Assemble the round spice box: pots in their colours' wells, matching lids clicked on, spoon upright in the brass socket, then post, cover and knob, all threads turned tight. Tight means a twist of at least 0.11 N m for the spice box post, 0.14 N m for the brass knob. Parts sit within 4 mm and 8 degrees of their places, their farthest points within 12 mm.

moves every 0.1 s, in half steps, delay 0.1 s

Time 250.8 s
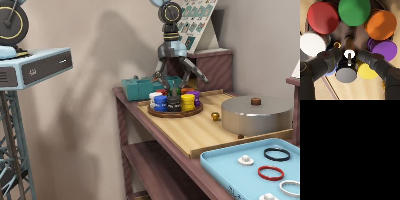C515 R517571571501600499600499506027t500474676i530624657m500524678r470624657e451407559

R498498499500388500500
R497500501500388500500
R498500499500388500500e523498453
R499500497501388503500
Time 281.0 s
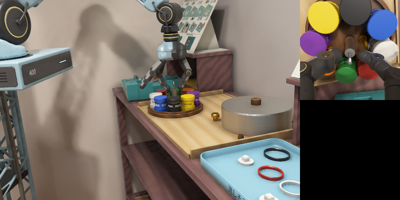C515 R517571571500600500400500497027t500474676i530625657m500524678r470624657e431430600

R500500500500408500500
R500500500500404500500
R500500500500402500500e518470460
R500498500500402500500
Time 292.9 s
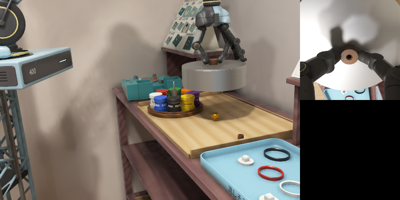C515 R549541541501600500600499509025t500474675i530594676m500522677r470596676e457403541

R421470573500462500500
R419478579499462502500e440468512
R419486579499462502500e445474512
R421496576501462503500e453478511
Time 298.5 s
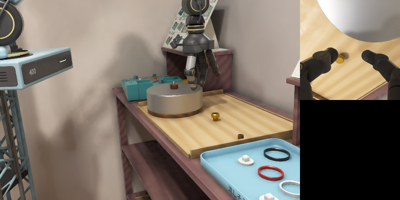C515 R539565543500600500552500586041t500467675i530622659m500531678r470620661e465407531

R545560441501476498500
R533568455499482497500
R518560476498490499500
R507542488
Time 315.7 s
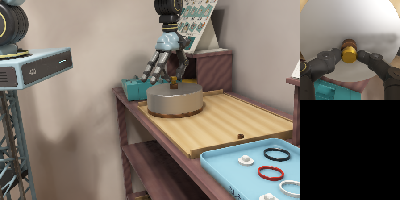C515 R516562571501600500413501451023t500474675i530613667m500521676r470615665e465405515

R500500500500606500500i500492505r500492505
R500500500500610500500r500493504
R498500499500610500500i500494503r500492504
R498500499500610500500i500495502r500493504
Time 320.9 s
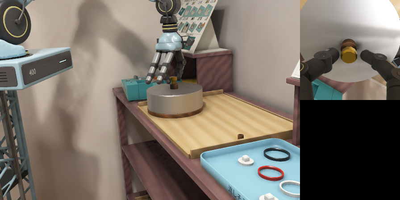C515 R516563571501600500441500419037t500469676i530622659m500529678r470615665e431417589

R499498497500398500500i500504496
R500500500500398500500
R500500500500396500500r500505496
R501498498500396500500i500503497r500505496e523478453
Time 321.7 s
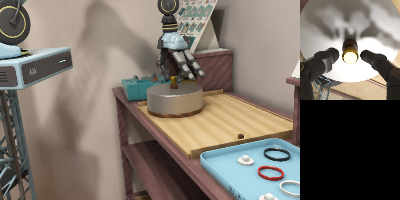C515 R517563571501600500576499435037t500469676i530621660m500529678r470621660e440406569

R502498501499394502500i500503497
R499500502500390500500e521488456
R500498500500390500500
R500500500500390500500i500503497r500505496
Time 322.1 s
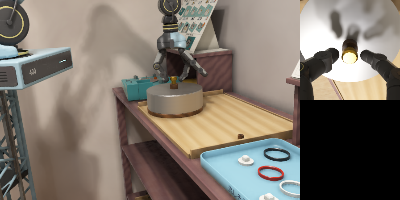C515 R517563571501600500600499506037t500469676i530620661m500529678r470621660e445403559

R500500500500390500500
R500500500499388502500
R497498501499390502500i500503497r500501499
R499500502500390500500e520498453
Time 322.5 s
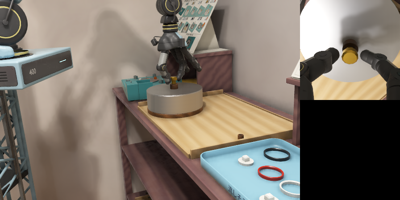C515 R517562571501600500566499575037t500469676i530619662m500529678r470625657e449401549

R500500500502390501500i500503497
R498500499502390501500i500503497
R500500500500390500500i500503497
R498500499500390500500e519502458
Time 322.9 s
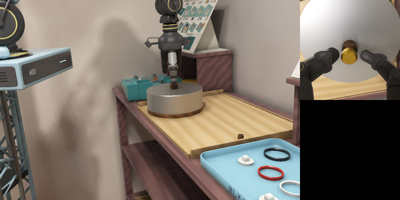C515 R516562571501600500493500600037t500469676i530617664m500529678r470625656e454401539

R498500499500388500500i500505496
R498500499500388500500i500506495
R498500499500390500500
R498500499500390500500i500505496
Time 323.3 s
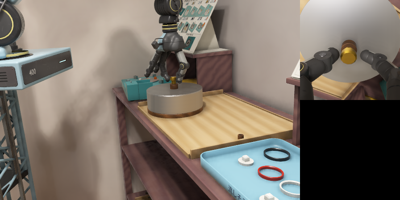C515 R516563571501600500424501564037t500469676i530618663m500529678r470625656e458401530

R498500499500390500500i500505496e523510453
R501500498500390500500i500505496
R501500498500390500500t500501500i500504497m500499500
R501500498500402500500t500504500m500495500
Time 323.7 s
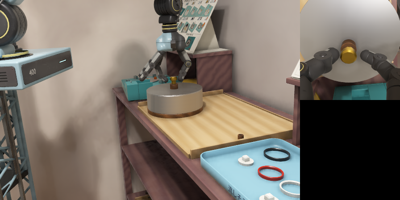C515 R516562571501600500400501491037t500469676i530622659m500529678r470625656e463403520

R498500499500422500500t500508500m500492500e525520449
R499500502500452500500t500510500m500495500
Rt500501500m500495500
Rt500501499m500498499
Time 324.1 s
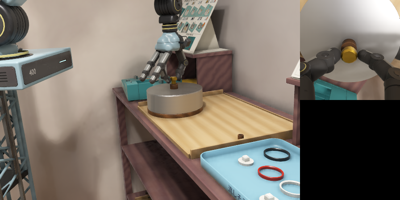C515 R516562571501600500421501439026t500473676i530624658m500523678r470625656e468407510

Rt500506497i500499501m500489496r500496503
Rt500513496i500495504m500482493r500493506
R498500499500522500500t500515495i500491507m500479492r500493506
R498500499500548500500i500491507r500492506
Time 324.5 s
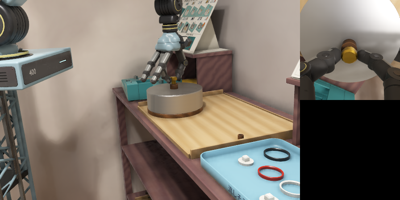C515 R516563571501600500421501438024t500474675i530622659m500521677r470622659e468407510

R500500500500576500500i500492506r500492506
R500500500500596500500i500492505r500492506
R500500500500606500500i500492505r500492505
R498500499500610500500i500492505r500492505
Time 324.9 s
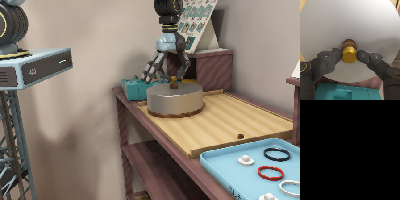C515 R516563571501600500402501482023t500474675i530612667m500521677r470613666e465405516

R498500499500610500500i500492505r500492505
R498500499500610500500i500492505r500492505
R498500499500610500500i500493503r500492505
R498500499500610500500
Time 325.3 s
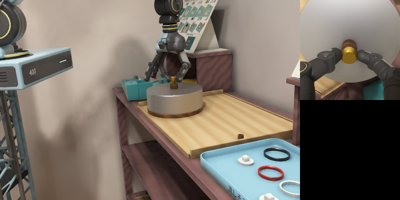C515 R517563571501600500417501556023t500474676i530602673m500521677r470604672e460402526

R498500499500610500500e477494552
R498500499502612501500i500497501r500499500
R498500499500612500500
R498500499500610500500
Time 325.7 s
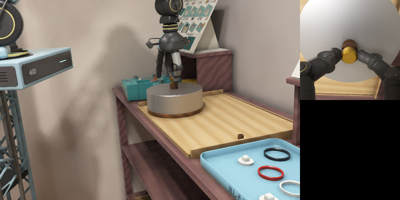C515 R517563571501600501482500598023t500474675i530597675m500521677r470598675e456401535

R497500501500610500500t500514495r500498501
R497500501500610500500e477502552
R498500499500610500500
R497500501500610500500
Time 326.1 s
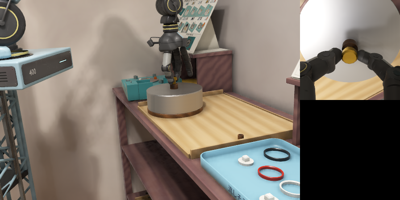C515 R517563571501600500557499582023t500475675i530595676m500521678r470597676e452401545

R497500501500612500500
R497500501500612500500e476508553
R497500501500608500500
R497500501500588500500
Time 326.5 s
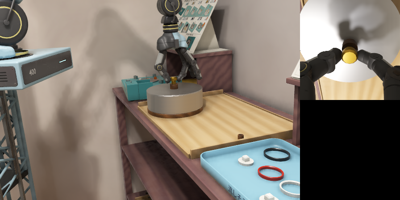C515 R517563571501600500599499517023t500475675i530595676m500521678r470596676e447402555

R497500501500562500500
R499500502500544500500
R499500502500540500500
R499500502500540500500e488506523
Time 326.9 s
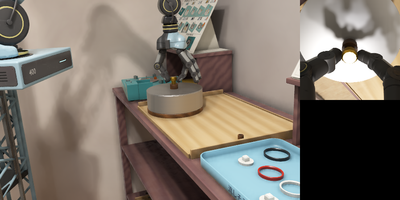C515 R517563571501600500595499470023t500475675i530595676m500521678r470596676e444403561

R497500501500540500500
R497500501500540500500
R499500502502540501500
R500500500502540501500
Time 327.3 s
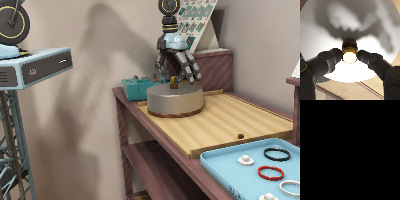C515 R517563571501600500581499441023t500475675i530595676m500521678r470596676e442405565

R500500500500538500500
R499498502500538500500
R499498502500540500500
R500500500500542500500
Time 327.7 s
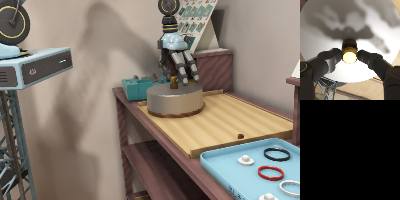C515 R517563571501600500561499421023t500475675i530595676m500521678r470596676e441406568

R499500502500540500500e488510526
R500498500500540500500
R500498500500540500500
R500500500500540500500
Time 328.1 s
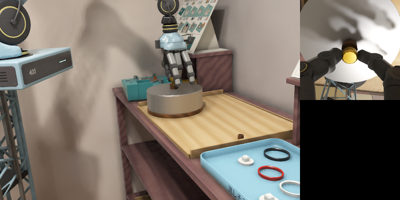C515 R517563571501600500535500406023t500475675i530595676m500521678r470596676e438408573

R498498499500540500500
R498498499500540500500
R500500500500540500500
R500498500500540500500
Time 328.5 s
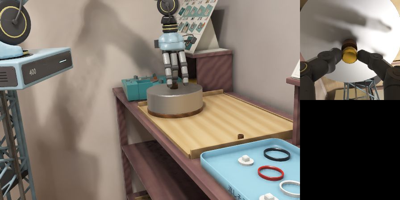C515 R516563571501600500507500400023t500475675i530595676m500521678r470596676e437409577

R500498500500540500500
R498498499500540500500
R498498499501542498500e489512521
R498498499501542498500
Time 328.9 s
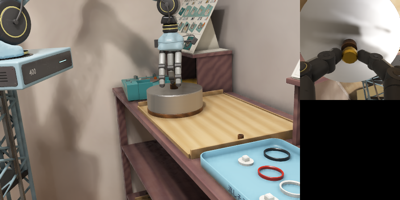C515 R516563571501600499478500402023t500475675i530595676m500521678r470596676e435412581

R500498500500540500500
R500498500502540501500
R498498499500540500500
R498498499500540500500
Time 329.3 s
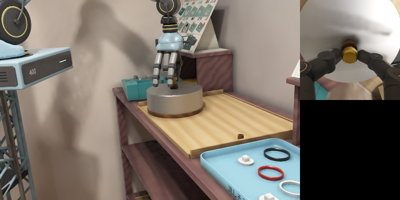C515 R516563571501600500451500413023t500475675i530595676m500521678r470596676e433414585

R500498500500540500500
R500498500500540500500
R498498499501540498500e489514521
R498498499501540498500
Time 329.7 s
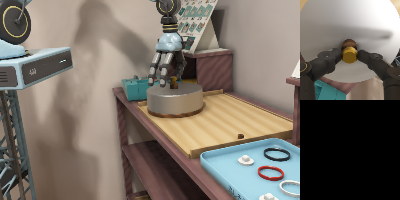C515 R516563571500600500428500431023t500475675i530595676m500521678r470596676e431417589

R498498499500542500500
R498498499500542500500
R498498499500540500500
R498498499500540500500
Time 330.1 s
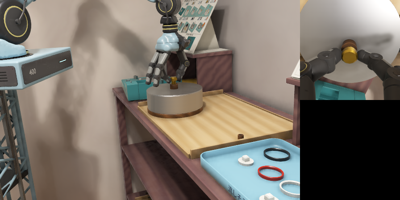C515 R516563571501600500411501455023t500475675i530595676m500521678r470596676e429420593

R500498500500540500500
R498498499500540500500
R498498499500540500500
R498498499501528498500
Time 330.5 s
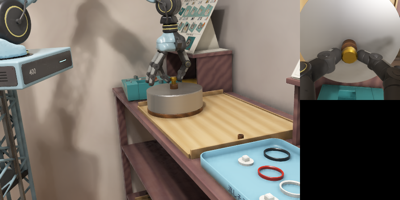C515 R516563571500600500402500482023t500475675i530595676m500521678r470596676e428423596

hold
R498498499
hold
Rt500512496m500482493
